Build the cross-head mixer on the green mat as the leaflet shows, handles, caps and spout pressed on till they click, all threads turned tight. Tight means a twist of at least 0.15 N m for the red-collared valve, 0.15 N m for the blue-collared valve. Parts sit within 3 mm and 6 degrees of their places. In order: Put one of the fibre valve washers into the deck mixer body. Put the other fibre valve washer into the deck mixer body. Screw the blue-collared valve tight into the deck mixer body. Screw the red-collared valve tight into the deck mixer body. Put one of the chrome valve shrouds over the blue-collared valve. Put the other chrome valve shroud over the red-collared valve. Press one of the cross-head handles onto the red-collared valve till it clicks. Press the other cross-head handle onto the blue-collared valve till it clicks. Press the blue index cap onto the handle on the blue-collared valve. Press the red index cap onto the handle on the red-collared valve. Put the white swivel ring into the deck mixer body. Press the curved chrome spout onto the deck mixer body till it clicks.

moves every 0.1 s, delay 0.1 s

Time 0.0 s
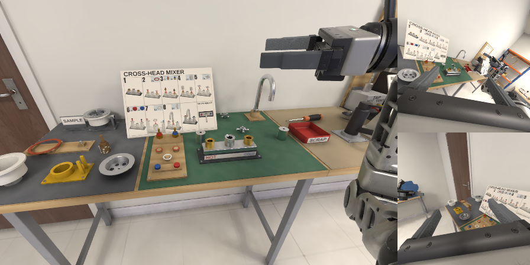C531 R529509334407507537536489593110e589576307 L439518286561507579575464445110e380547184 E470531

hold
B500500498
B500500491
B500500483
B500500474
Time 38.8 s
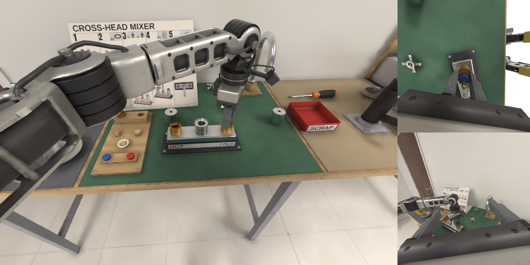C544 R577504308437507578577489563110e616572255 L521582345500600500445500416025e462532305 E499544

L499500500500555500500
L499500500500555500500
L499500500500555500500
L500500500500554500500
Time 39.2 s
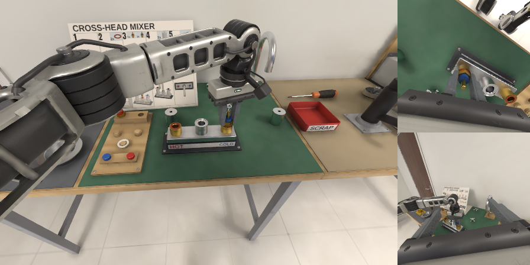C544 R577504308437507578577489563110e616572255 L521582345500600500403500475025e461532305 E499544

L500500500500554500500
L500500500500553500500
L500500500500544500500
L500500500500532500500
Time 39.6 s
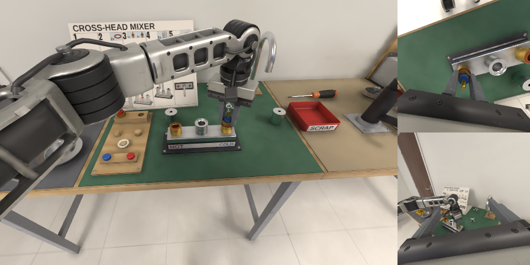C544 R577504308437507578577489563110e616572255 L521582345500600500418500557025e461531305 E499544

L500500500500517500500
L500500500500506500500
hold
hold
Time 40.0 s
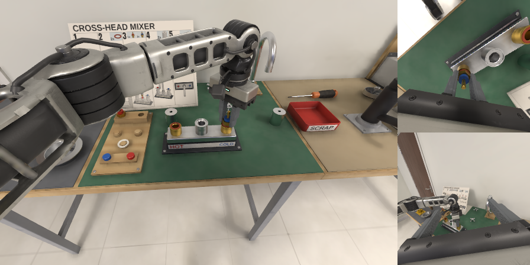C544 R577504308437507578577489563110e616572255 L521582345500600500428500570025e461531305 E499544

L500500500500500500513
hold
hold
hold
L500500500500496500500
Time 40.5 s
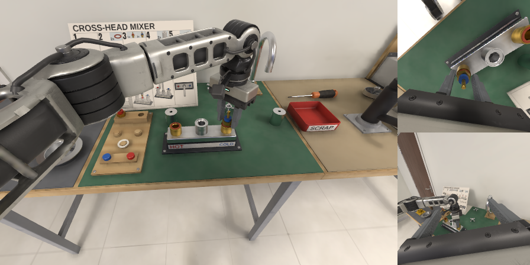C544 R577504308437507578577489563110e616572255 L521582345500600500428500570038e461531305 E499544

L500500500500476500500
L500500500500456500500e502504501
L500500500500447500500
L500500500500446500500
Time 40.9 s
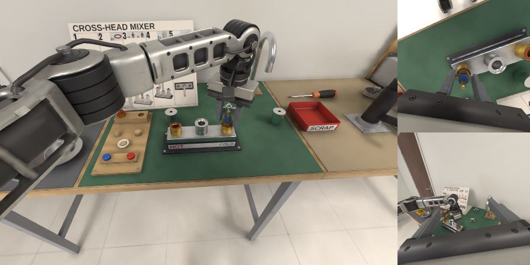C544 R577504308437507578577489563110e616572255 L521582345500600500409500541038e461532305 E499544

L500499500500446500500
L500500500500445500500
L500500500500445500500
L500500500500445500500
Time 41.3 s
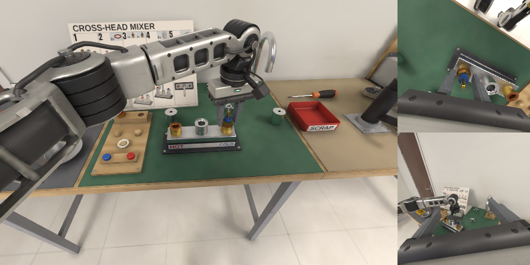C544 R577504308437507578577489563110e616572255 L521582345500600500408500460038e462532305 E499544

L500500500500445500500
L500500500500446500500
L500500500500446500500
L500500500500445500500
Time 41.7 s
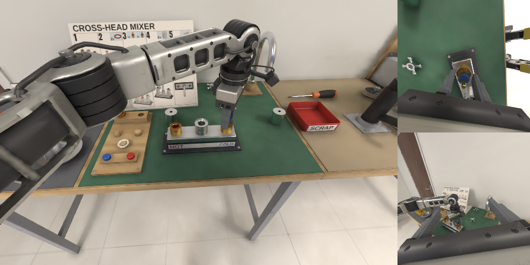C544 R577504308437507578577489563110e616572255 L521582345500600500468500405038e462532305 E499544

L500500500500445500500
L500500500501446500500
L500500500501446500500
L500500500500445500500e501506499
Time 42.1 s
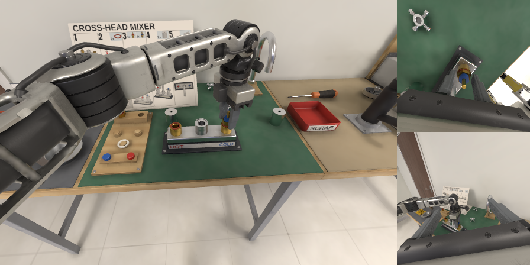C544 R577504308437507578577489563110e616572255 L521582345500600500549500413038e462532305 E499544

L500500500500445500500
L500501500500445500500
L500500500500445500500
L500500500500446500500
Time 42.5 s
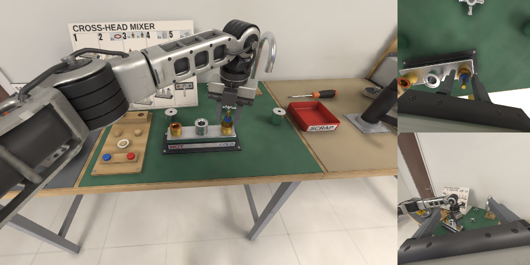C544 R577504308437507578577489563110e616572255 L521582345500600500599500489038e462534305 E499544

L500500500500446500500
L500500500500445500500
L500500500500445500500
L500500500500447500500
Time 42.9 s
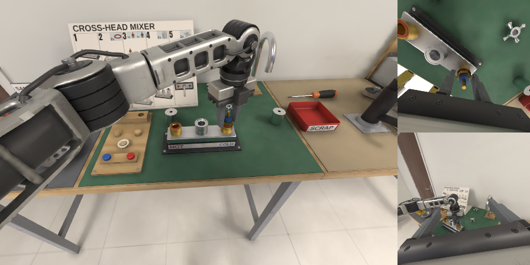C544 R577504308437507578577489563110e616572255 L521582345500600500575500566038e462535305 E499544

L500500500500457500500
L500500500500469500500
L500500500500483500500
L500500500500494500500
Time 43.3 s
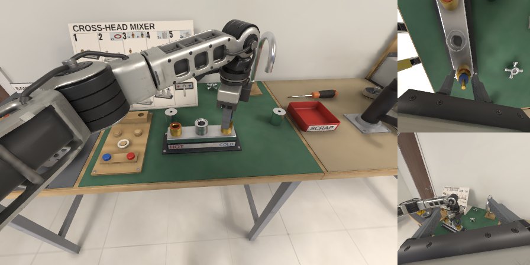C544 R577504308437507578577489563110e616572255 L521582345500600500526500597038e462535305 E499544

hold
hold
L500500500500501500482
hold
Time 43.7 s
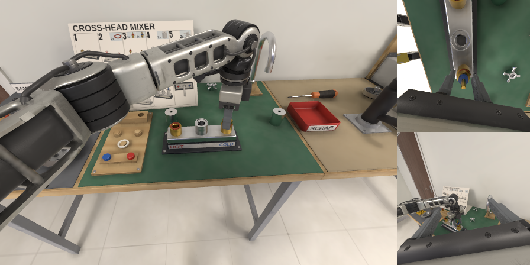C544 R577504308437507578577489563110e616572255 L521582345500600500524500597030e462535305 E499544

hold
L500500500
L500500500500503500500
L500500500500523500492
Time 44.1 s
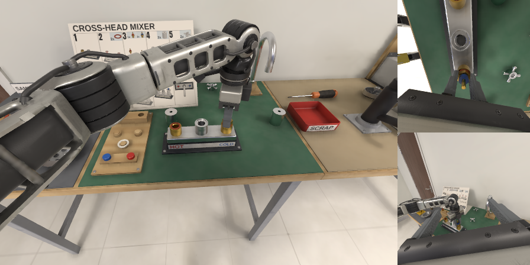C544 R577504308437507578577489563110e616572255 L521582345500600500525500597025e462535305 E499544

L500500500500544500500
L500500500500553500500
L500500500500554500500
L500500500500555500500
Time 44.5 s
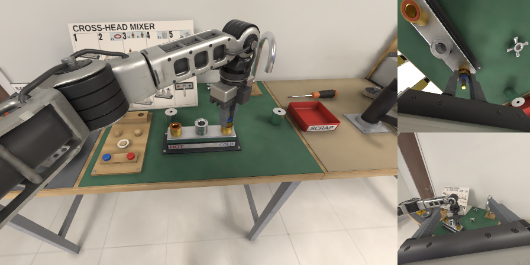C544 R577504308437507578577489563110e616572255 L521582345500600500584500554025e462534305 E499544

L500500500500555500500
L500500499500554500500
L500500499500554500500
L500500499500555500500
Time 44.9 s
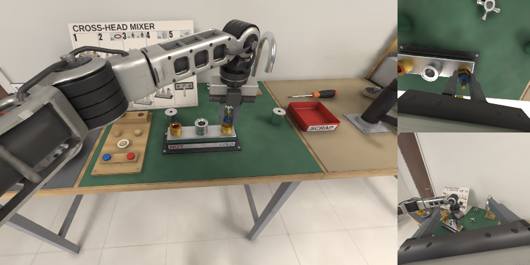C544 R577504308437507578577489563110e616572255 L521582345500600500596500474025e462533305 E499544

L500500499500555500500
L499500500500555500500
L499500500500555500500
L499500500500555500500
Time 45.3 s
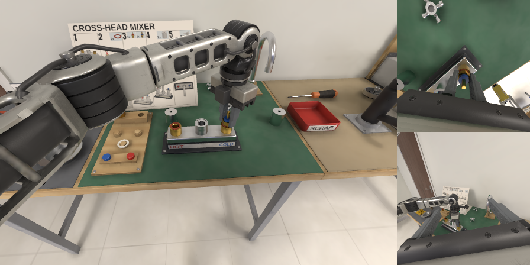C544 R577504308437507578577489563110e615572255 L521583345500600500545500411025e462533305 E499544

L499500500500555500500
L499500500500554500500
L499500500500554500500
L499500500500555500500
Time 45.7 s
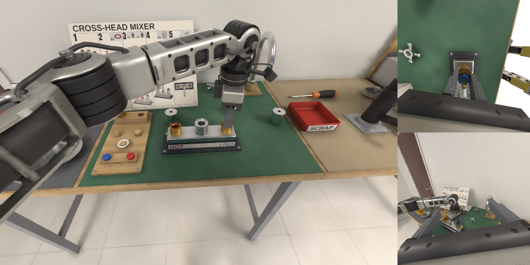C544 R577504308437507578577489563110e616572255 L521583345500600500464500407025e462532305 E499544

L499500500500555500500
L499500500500554500500
L499500501500554500500
L499500501500555500500
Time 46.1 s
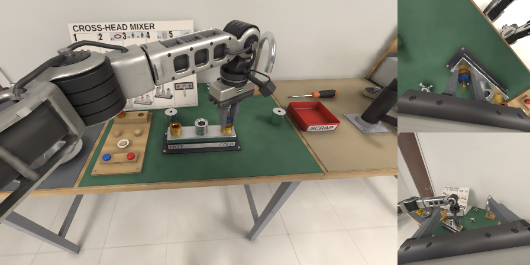C544 R577504308437507578577489563110e616572255 L521583345500600500407500464025e462532305 E499544

L499500501500555500500
L500500501500555500500
L500500501500553500500
L500500501500544500500
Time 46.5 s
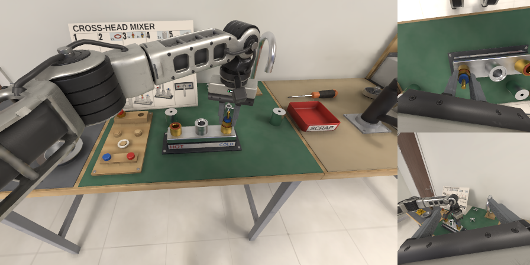C544 R577504308437507578577489563110e616572255 L521583345500600500407500536025e462532305 E499544

L500500501500532500500
L500500501500517500500
hold
hold
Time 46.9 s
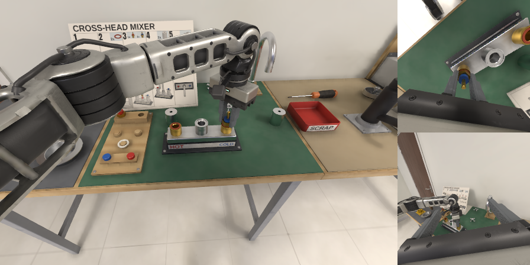C544 R577504308437507578577489563110e616572255 L521583345500600500428500570025e461531305 E499544

L500500501500500500513
hold
hold
hold
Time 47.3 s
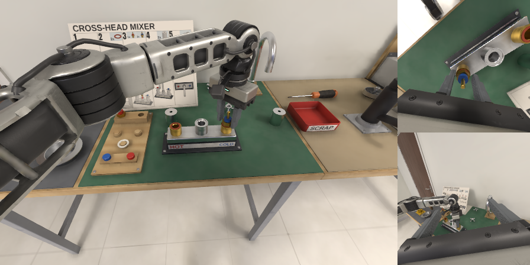C544 R577504308437507578577489563110e616572255 L521583345500600500428500570038e462531305 E499544

L500500499500496500500
L500500499500476500500
L500500500500456500500
L500500500500447500500e502504501
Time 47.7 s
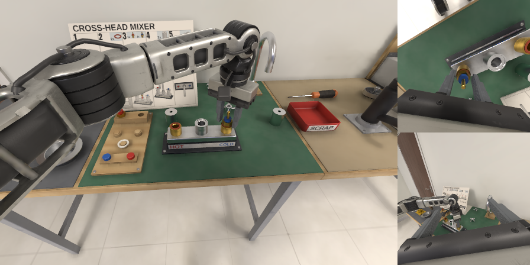C544 R577504308437507578577489563110e616572255 L521583345500600500413500550038e461531305 E499544

L500500500500446500500
L500500500500446500500
L500500500500445500500
L501500500500445500500
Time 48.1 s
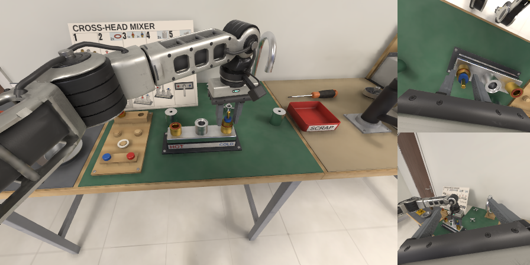C544 R577504308437507578577489563110e616572255 L521583345500600500405500470038e462532305 E499544

L500500500500445500500
L500500500500446500500
L500500500500446500500
L500500500501445500500
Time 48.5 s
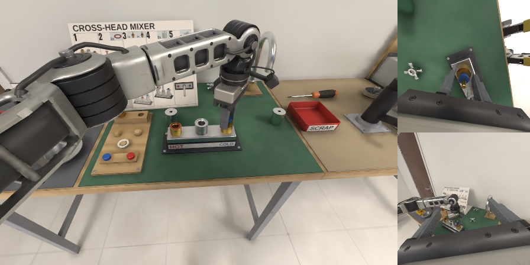C544 R577504308437507578577489563110e616572255 L521583345500600500458499409038e462532305 E499544

L500500500501445500500
L500500500500445500500
L500500500500445500500
L500500500500446500500
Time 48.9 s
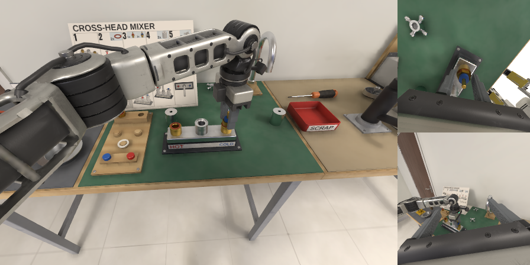C544 R577504308437507578577489563110e616572255 L521583345500600500550500413038e462533305 E499544

L500500500500446500500
L500500500500445500500e500505499
L500500500500445500500
L500501500500446500500
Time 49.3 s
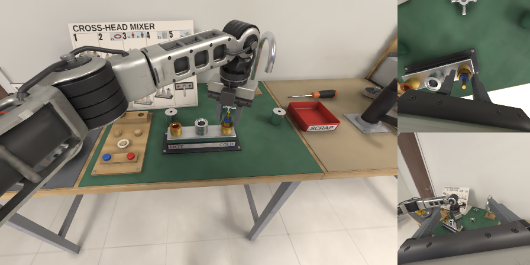C544 R577504308437507578577489563110e616572255 L521583345500600500598500478038e462534305 E499544

L500500500500446500500
L500500500500445500500
L500500500500445500500
L500500500500446500500
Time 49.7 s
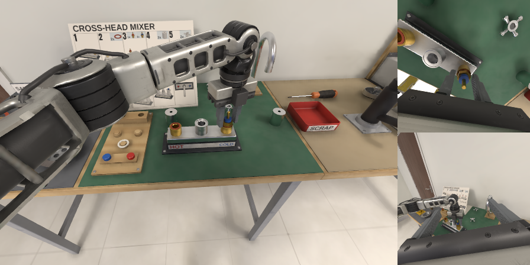C544 R577504308437507578577489563110e616572255 L521583345500600500587500549038e462535305 E499544

L500500500500447500500
L500500500500456500500
L500500500500468500500
L500500500500483500500
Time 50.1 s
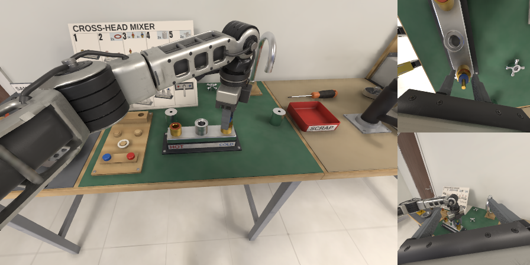C544 R577504308437507578577489563110e616572255 L521583345500600500529500596038e462535305 E499544

hold
hold
L500500500500500500481
hold
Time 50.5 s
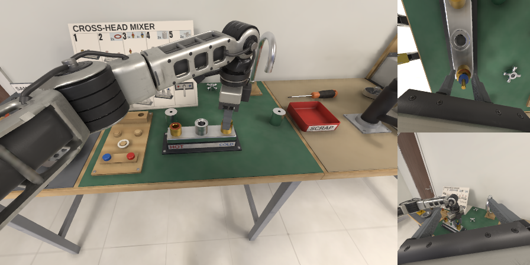C544 R577504308437507578577489563110e616572255 L521583345500600500524500597030e462535305 E499544

hold
hold
L500500500500504500500
L500500500500523500500
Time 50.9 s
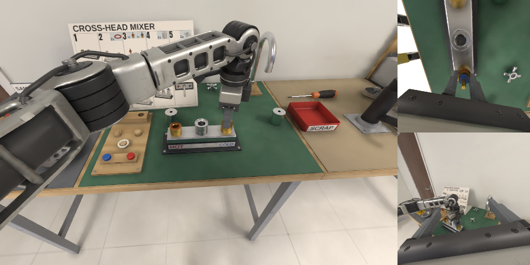C544 R577504308437507578577489563110e616572255 L521583345500600500525500597025e462535305 E499544

L500500500500544500490
L500500500500553500500
L500500500500554500500
L500500500500555500500
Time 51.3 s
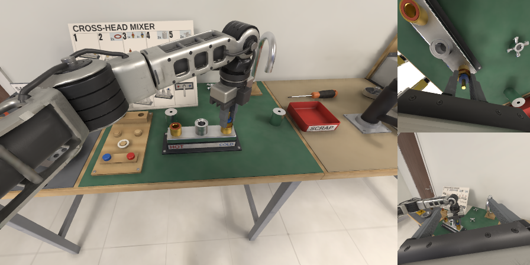C544 R577504308437507578577489563110e616572255 L521583345500600500584500554025e462534305 E499544

L500500500500555500500
L500500500500555500500
L500500499500555500500
L500500499500554500500
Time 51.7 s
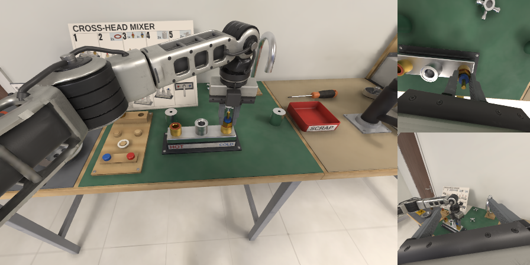C544 R577504308437507578577489563110e616572255 L521583345500600500599500483025e462534305 E499544

L500500500500554500500
L499500500500555500500
L499500500500555500500
L499500500500556500500
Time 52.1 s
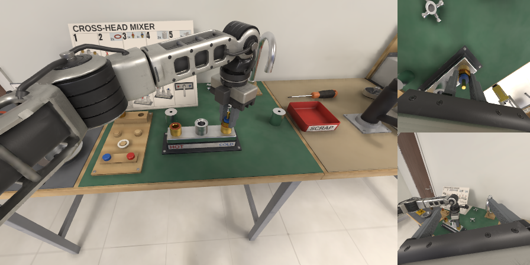C544 R577504308437507578577489563110e615572255 L521583345500600500555500416025e462533305 E499544

L499500500500557500500
L499500500500555500500
L499500500500554500500
L499500500500555500500
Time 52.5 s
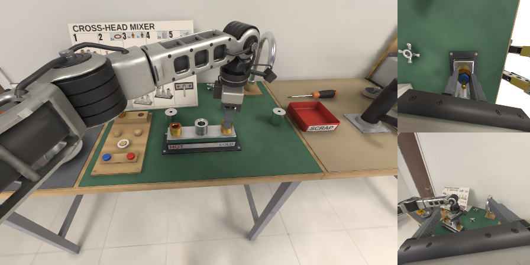C544 R577504308437507578577489563110e615572255 L521583345500600500464500407025e462532305 E499544

L499500500500554500500
L499500500500547500500
L499500500500541500500
L500500500500538500500
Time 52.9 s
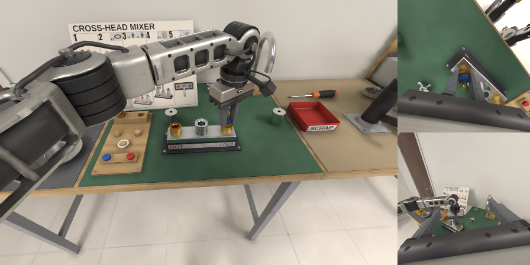C544 R577504308437507578577489563110e615572255 L521583345500600500411500455025e462532305 E499544

L500500500500536500500
L500500500500531500500
L500500500500525500500
L500500500500520500500
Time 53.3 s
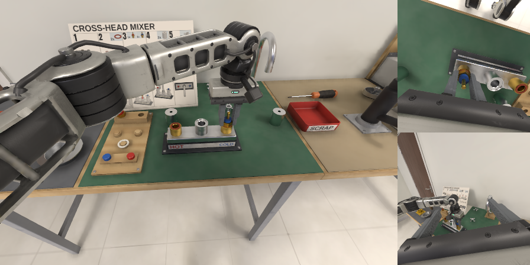C544 R577504308437507578577489563110e616572255 L521583345500600500400500495025e462532305 E499544

L500500500500517500500
L500500500500511500500
hold
hold
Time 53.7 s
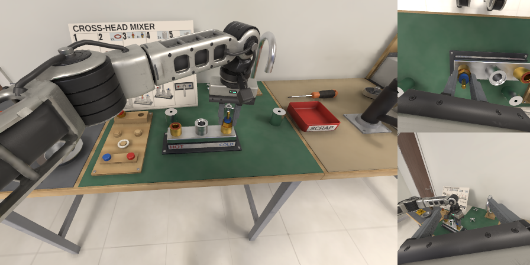C544 R577504308437507578577489563110e616572255 L521583345500600500401500513027e462532305 E499544

L500500500500502500515
hold
hold
hold
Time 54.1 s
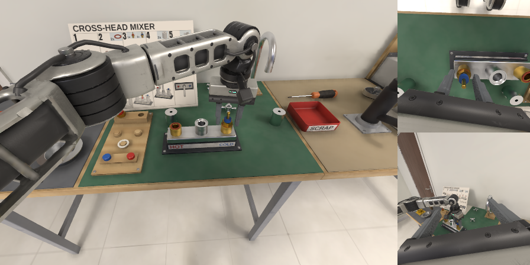C544 R577504308437507578577489563110e616572255 L521583345500600500401500514042e462532305 E499544

L500499500
L500492500
L500483500
L500475499
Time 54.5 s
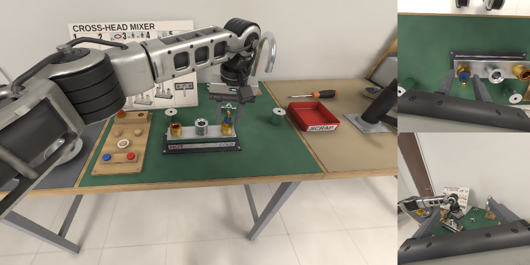C544 R577504308437507578577489563110e616572255 L521581345500600500401500514042e462531305 E499544

L498472500500498500500
L487478503500490500500e489493501
L474486506500480500500
L460494509500471500500
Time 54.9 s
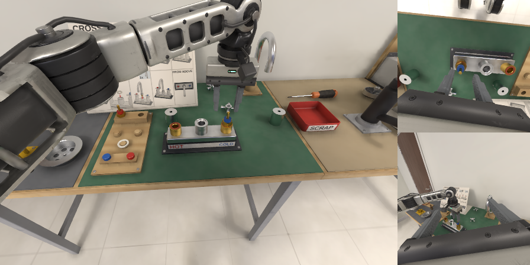C544 R577504308437507578577489563110e615572255 L517570346500600500400500504042e460526305 E499544

L452499510500466500500
L448502511499464500500
L448503511499464500500
L449503511500464500500
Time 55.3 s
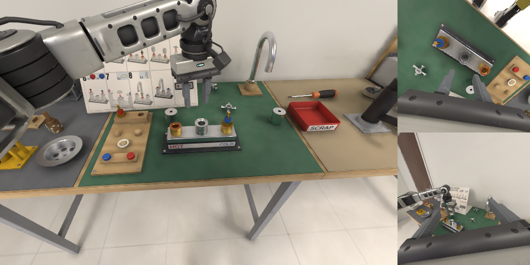C544 R577504308437507578577489563110e616571255 L493570351500600500415500447042e438527306 E499544

L449503510500464500500
L448503510500464500500
L448503511500464500500
L448503511500464500500
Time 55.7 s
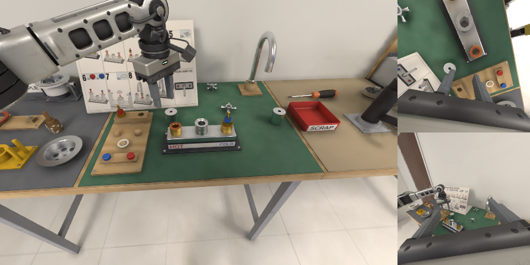C544 R577504308437507578577489563110e616571255 L473571356500600500449500414042e426528304 E499544

L449503511500464500500
L449504510499465501500
L449505510499465501500
L449508511500464500500
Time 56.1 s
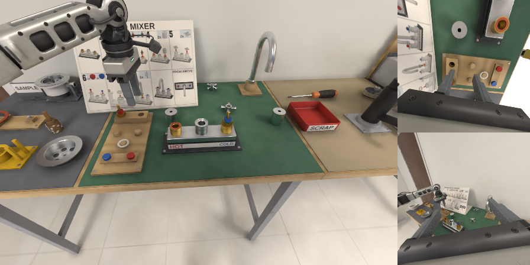C544 R577504308437507578577489563110e616571255 L448573361500600499509499400042e412529299 E499544

L451511511501465500500
L461514509500470501500
L474516508500477500500
L488511505500487500500
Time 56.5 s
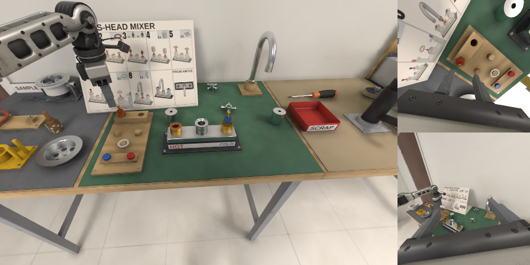C544 R577504308437507578577489563110e616571255 L432578365500600500549500413042e408531297 E499544

hold
hold
hold
hold
